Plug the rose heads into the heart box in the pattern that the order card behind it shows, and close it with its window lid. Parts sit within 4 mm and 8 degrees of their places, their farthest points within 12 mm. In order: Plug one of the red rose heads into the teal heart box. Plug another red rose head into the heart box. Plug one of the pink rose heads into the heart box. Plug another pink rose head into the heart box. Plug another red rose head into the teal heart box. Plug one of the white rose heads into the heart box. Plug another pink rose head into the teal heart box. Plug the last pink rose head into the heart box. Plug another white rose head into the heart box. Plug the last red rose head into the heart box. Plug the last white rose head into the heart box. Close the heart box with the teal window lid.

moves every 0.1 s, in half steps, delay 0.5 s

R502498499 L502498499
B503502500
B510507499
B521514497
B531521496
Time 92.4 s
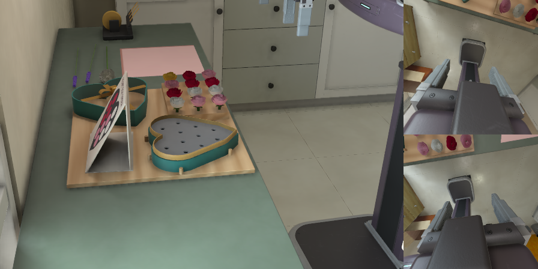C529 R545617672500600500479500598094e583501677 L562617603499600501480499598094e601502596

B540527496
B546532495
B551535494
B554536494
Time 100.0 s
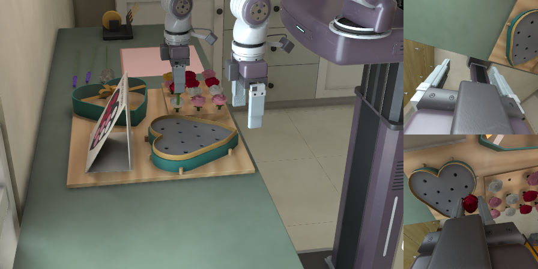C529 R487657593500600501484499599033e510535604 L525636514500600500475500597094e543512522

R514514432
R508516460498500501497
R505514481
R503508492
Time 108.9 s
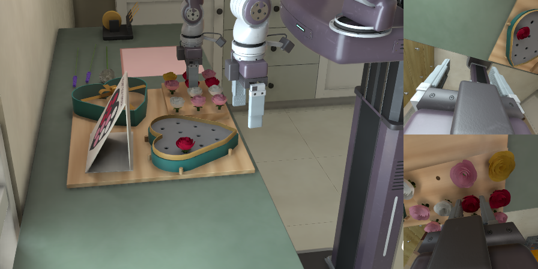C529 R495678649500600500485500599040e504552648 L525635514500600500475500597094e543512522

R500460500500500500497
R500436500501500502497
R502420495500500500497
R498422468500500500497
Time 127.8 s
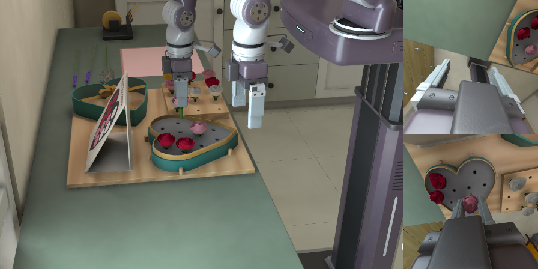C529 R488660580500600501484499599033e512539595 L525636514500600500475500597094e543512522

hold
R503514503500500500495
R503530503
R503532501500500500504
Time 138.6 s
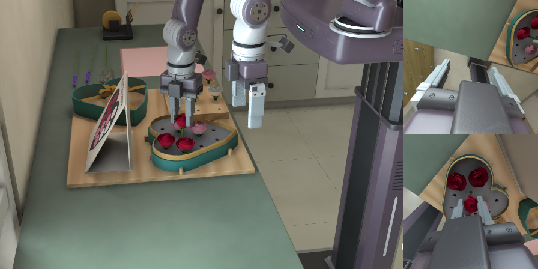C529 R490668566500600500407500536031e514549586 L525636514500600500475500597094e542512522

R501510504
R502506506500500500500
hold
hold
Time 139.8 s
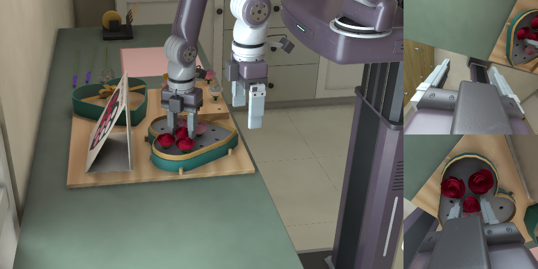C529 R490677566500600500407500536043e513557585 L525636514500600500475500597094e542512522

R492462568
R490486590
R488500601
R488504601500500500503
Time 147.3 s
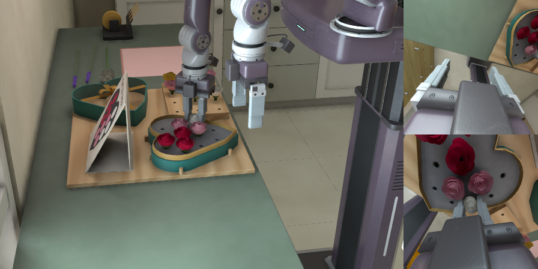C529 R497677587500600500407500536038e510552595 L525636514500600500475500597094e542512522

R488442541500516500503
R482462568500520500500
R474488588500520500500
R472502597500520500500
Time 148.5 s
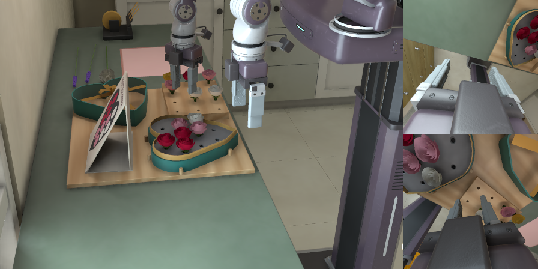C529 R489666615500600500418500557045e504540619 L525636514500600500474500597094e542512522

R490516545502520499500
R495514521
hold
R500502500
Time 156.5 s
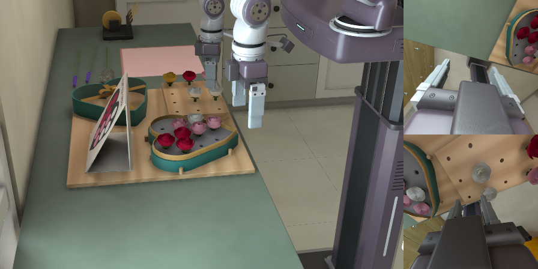C529 R509666626500600499510501599046e507539624 L525636514500600500474500597094e542512522

R499506595503516501500
R500512571503516501500
R501516545502516499500
R500514522
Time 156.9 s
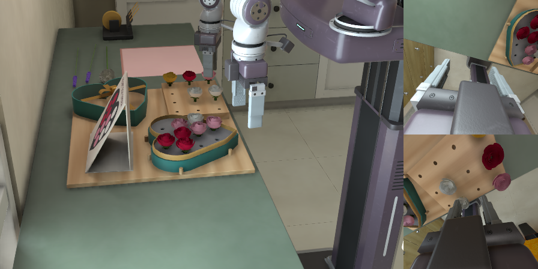C529 R508667648500600499522501598049e507540646 L525636515500600500474500597094e542512522

R500508504
hold
hold
hold
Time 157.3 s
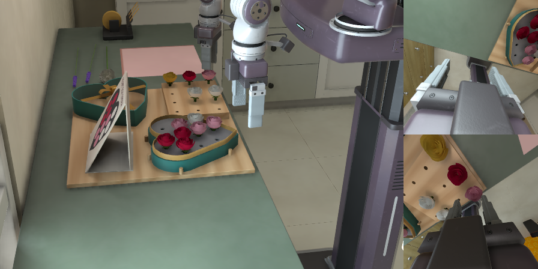C529 R508669666500600500533500594049e512541663 L525635515500600500474500597094e542512522

hold
R503510501
R503522501501500502497
R504530499
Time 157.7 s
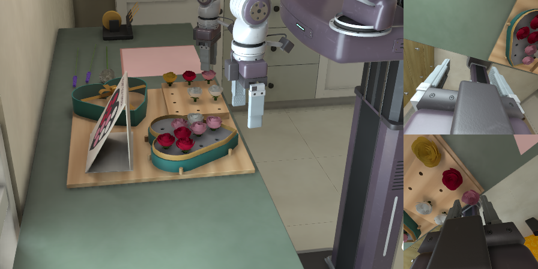C529 R508670668501600500535500594049e511544666 L525636515500600500475500597094e542512522

R502532499500502500497
R502524499
R502512499500500500497
R502504499
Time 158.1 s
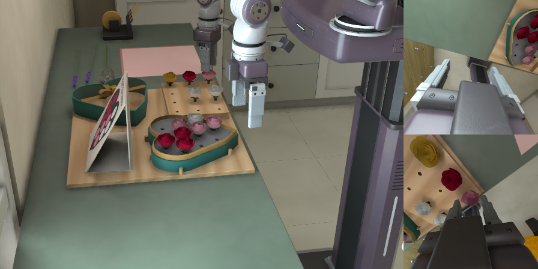C529 R508672668500600500535500594049e511544666 L525636515500600500475500597094e542512522

R502504499501500502497
hold
R503504501500500500497
R503502501500500500497
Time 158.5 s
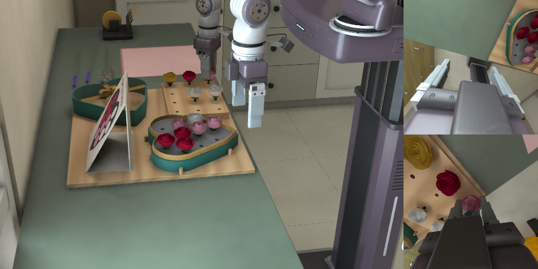C529 R508678668501600500536500593041e510551667 L525635515500600500475500597094e542512522

R502498499500500500497
R502482499500500500497
R503462501500500500497
R503440501500504500497
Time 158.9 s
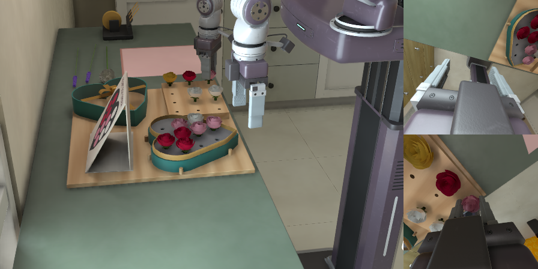C529 R508678668500600501536499593039e510551667 L525636514500600500474500597094e542512522

R502426495500508500497
R503424471500512500497
R506432444500514500500
R504456419500514500497e517460422 Le498500501
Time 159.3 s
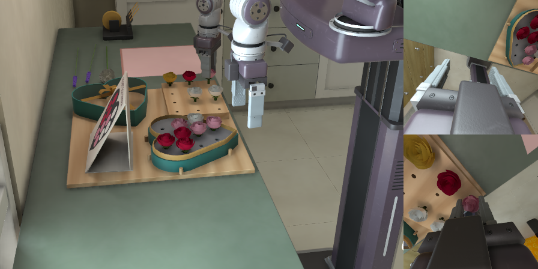C529 R508676668500600500536500593036e510550666 L524636515500600500475500597094e542512522

R507482403500512500497e517484412 Le498500501
R508494396497512499497
R506496396497514499497
R506498396498514501497
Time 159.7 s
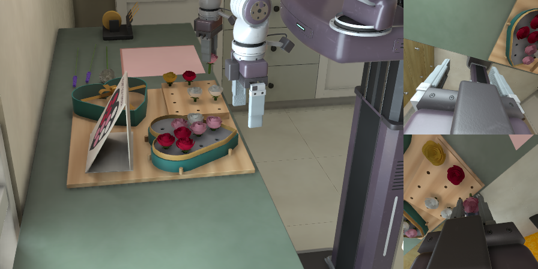C529 R508661664500600501542500591034e514536663 L525635515500600500474500597094e542512522

R506498395500514500497
R504496395497512499500
R504498395497512499497e515502412
R506498395498514501500e510500412 Le505502502
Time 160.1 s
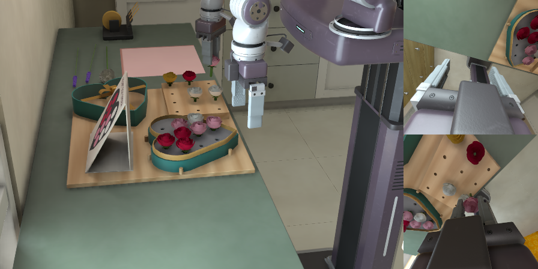C529 R509658644500600501550500586033e516531645 L524636514500600500474500597094e542512522

R505498393498514501500e516500414
R506498395498512501497e526504425
R504496395498512501500
R504498395500514500500
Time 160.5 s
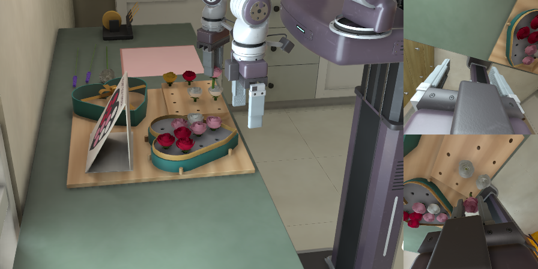C529 R510658622500600501559499581032e517531625 L525636514500600500475500597094e542512522

R502498392500514500500
R504500395500514500497
R506506405498512501500
R506512433498512501500
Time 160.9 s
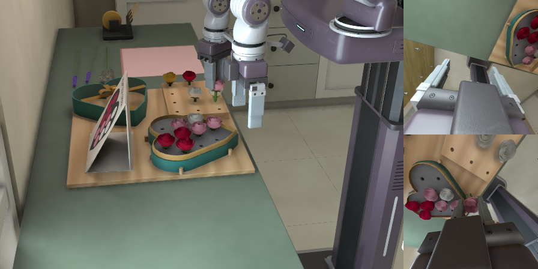C529 R511658600500600500566500575032e519531606 L525636514500600500475500597094e542511522

R505516459498512501500
R503514480498508501500
R503510490
R502506499
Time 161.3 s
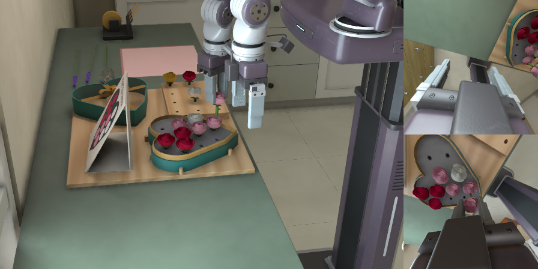C529 R512658578500600501573499568032e524533591 L525636514500600500475500597094e542512522

hold
hold
hold
hold
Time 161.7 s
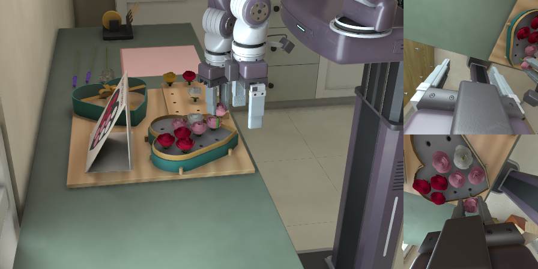C529 R512661570500600501578500563032e526537584 L525636514500600500475500597094e542512522

R501514502500500500495
R499530503
R501534504
R501528504498500501504
R501524504
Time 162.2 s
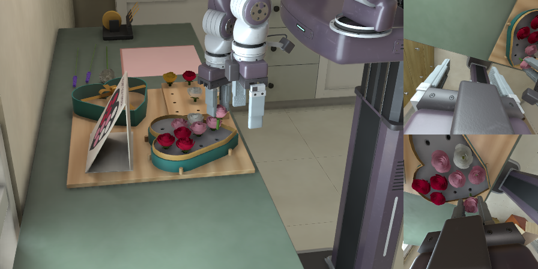C529 R512662570500600500578500563031e526538584 L525636514500600500475500597094e542512522

R500526504
R500532504
R500538504
R500534504
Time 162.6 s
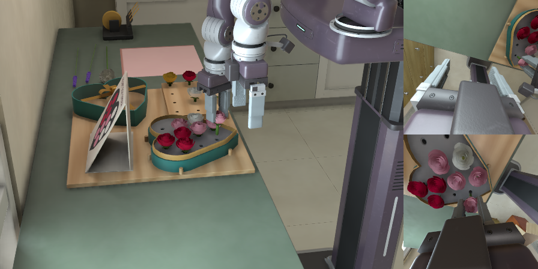C529 R512667570500600501578499563030e524542583 L525636514500600500475500597094e542512522

R499522503
hold
R501510504
hold
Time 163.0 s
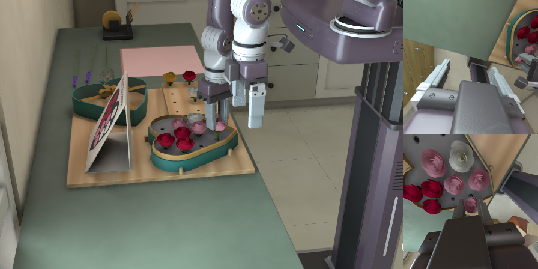C529 R512673570500600500578500563030e523548582 L525636514500600500475500597094e542512522

hold
R501506502500500500513
R503504501
R503496501
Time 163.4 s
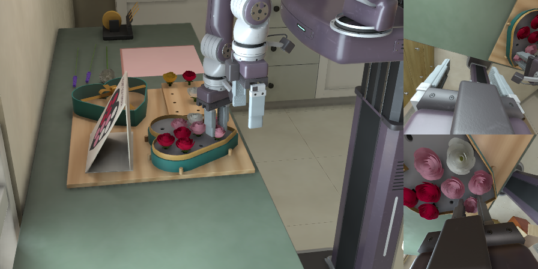C529 R511677570500600500578500563030e522552581 L525636514500600500475500597094e542512522

R503486503
R503472503
R500458506
R494446524
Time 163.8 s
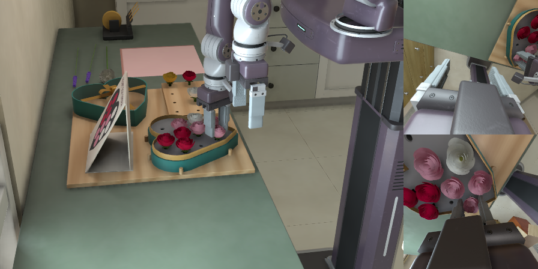C529 R512677570500600500578500563042e522552581 L525636514500600500475500597094e542512522

R491444547500500500503
R484464573
R479488594
R477502606
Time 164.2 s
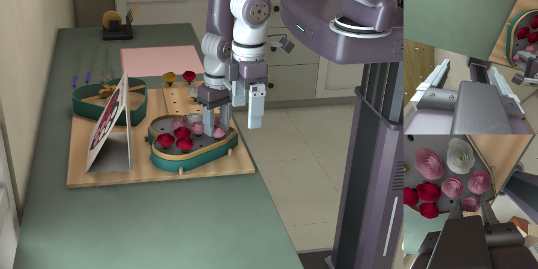C529 R512675570500600500578500563043e523550582 L525636514500600500475500597094e542512522

R477504606
R479504605e466504582 Le498500501
R478504603500500500503e477506589 Le496500501
R476504602e485506592 Le496500501
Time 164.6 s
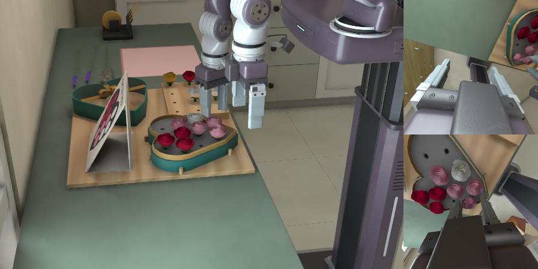C529 R510665579500600499578501563046e521540589 L525636514500600500475500597094e542512522

R474504603502500499504
R474504603
R475504596
R481510572
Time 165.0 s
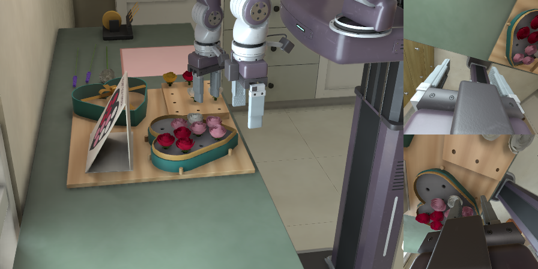C529 R505666601500600500578500563046e512539605 L525636514500600500474500597094e542512522

R488516546
R492512523500500500500
R495506509
hold
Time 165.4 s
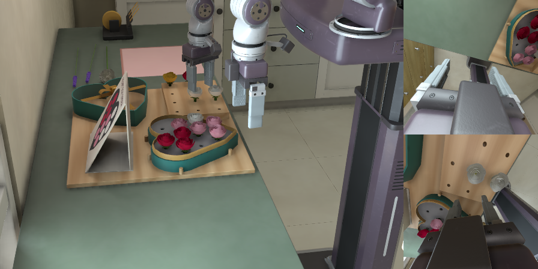C529 R500667623500600500578500563050e508541624 L525636514500600500474500597094e542511522

hold
hold
R500510500
R500522500500500500497
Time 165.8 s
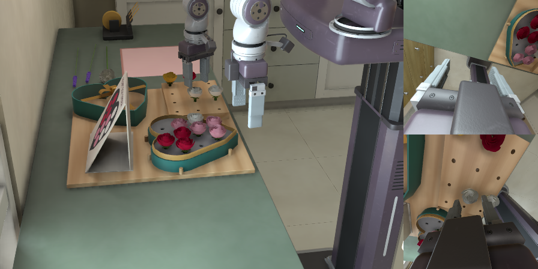C529 R498670634500600500578500563050e506544634 L525636515500600500475500597094e542511522

R502530499
R502532499501500502497
R503524501
R503512501500500500497
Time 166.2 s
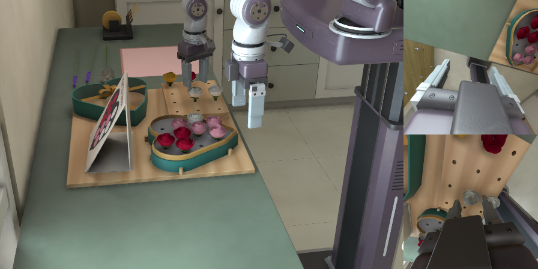C529 R497670634500600500578500563050e506544634 L525636514500600500475500597094e542511522

hold
R502502499500500500497
R500502500
R500502500501500502497
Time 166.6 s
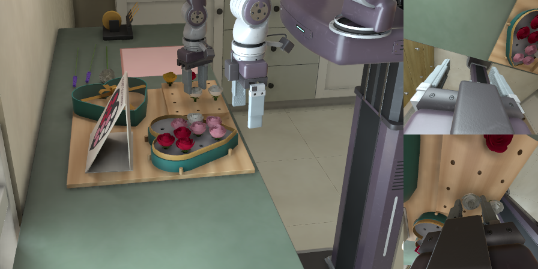C529 R497676634500600500578500563044e506550634 L524636514500600500475500597094e542511522

R503500501
R503496501500500500497
R503480501500500500497
R500462500500500500497
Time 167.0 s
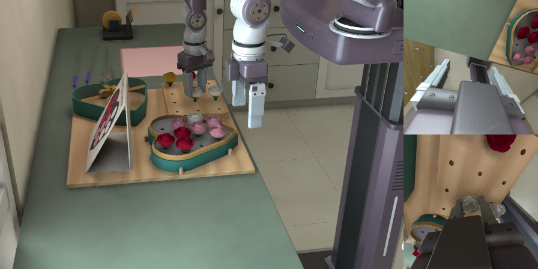C529 R497678634500600500578500563040e506552634 L525636514500600500474500597094e542511522

R502440499500500500497
R502424495500500500497e488426496 Le502500499
R493422472500500500497
R487436445500500500497
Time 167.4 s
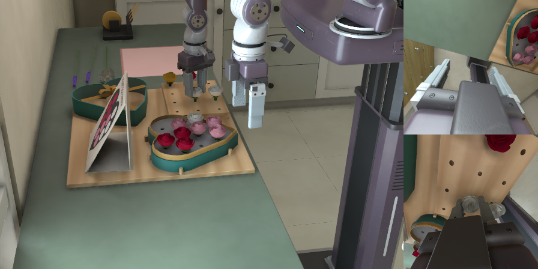C529 R497678634500600501578500563037e507552634 L525636514500600500474500597094e542512522

R479460420500500500497
R478484406499500498497
R477498399499500498497
R476500396498500501497
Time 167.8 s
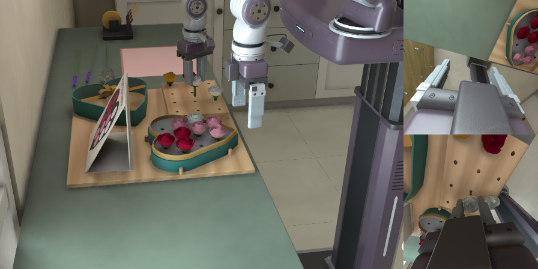C529 R497666633500600500578500563035e507540633 L525636514500600500475500597094e542512522

R475504398498500501497
R478508407
R484512433498500501497
R491516461
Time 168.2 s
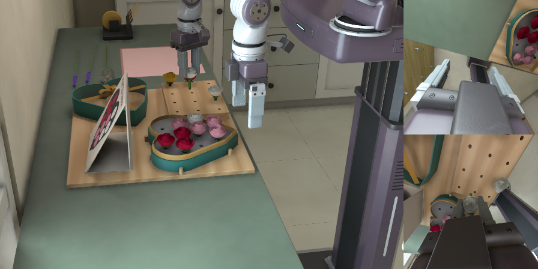C529 R492657619500600501578500563034e508532621 L525636514500600500474500597094e542512522

R496514480498502501497
R499510492
R499504498
R501502502500500500497
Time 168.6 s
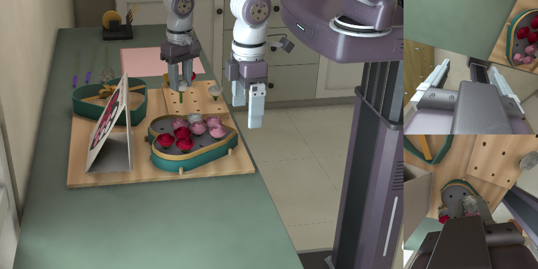C529 R487658598500600501578499563033e509536607 L525636514500600500475500597094e542511522

hold
hold
hold
R503514503498500501495
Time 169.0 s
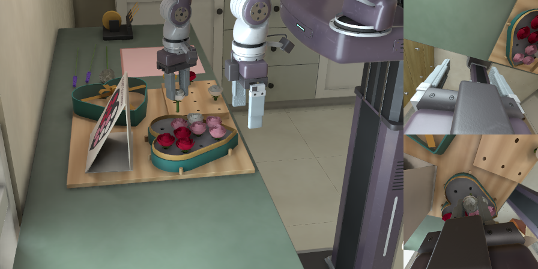C529 R485661592500600501578500562032e509539603 L525636514500600500475500597094e542511522

R502530506
R502534506500498500504
R501528504
R503526501
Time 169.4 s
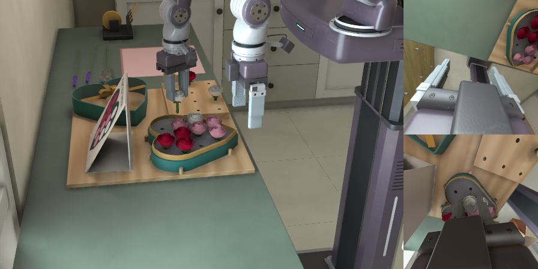C529 R485662592500600501578500562032e509540603 L525636514500600500475500597094e542512522

R502526499498500501504
R503532501
R503538501
R503534501
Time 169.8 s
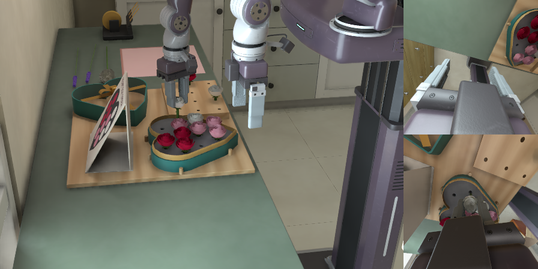C529 R485667592500600500578500563030e507544603 L525636514500600500475500597094e542512522

R503522501
hold
hold
R503506501500500500500
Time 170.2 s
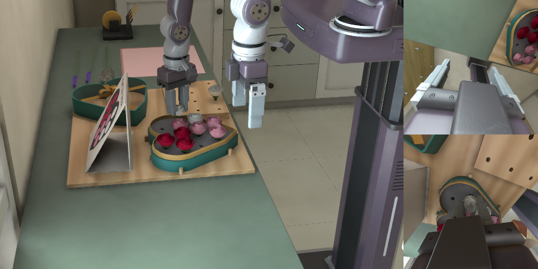C529 R485674592500600500578500563030e506550602 L525636514500600500475500597094e542511522

hold
hold
R503504501500500500513
R503502501
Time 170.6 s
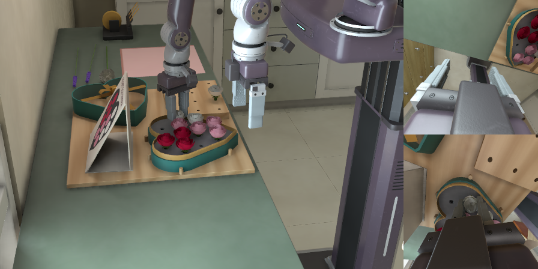C529 R485677592500600500578500563030e505554602 L525636514500600500475500597094e542512522

R503500501
R500490500
R503474501
R502460506
